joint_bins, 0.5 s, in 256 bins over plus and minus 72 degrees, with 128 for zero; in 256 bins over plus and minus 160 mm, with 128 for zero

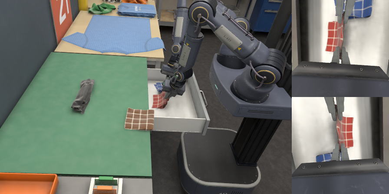R joints 11 59 8 120 24 -12 -127, 401 -98 685, 20 34 -92, 98 1 22, 4. L joints -25 67 -11 115 -27 -14 -45, 399 -8 684, 20 -34 -92, -98 -1 -21, 5. Torso joints 474. Base. Camera 554 986 1443, -3 -79 -61, -100 -2 7

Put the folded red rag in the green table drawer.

139 138 133 134 116 110 129 3 120 139 122 134 137 110 126 0 128 128 128 128
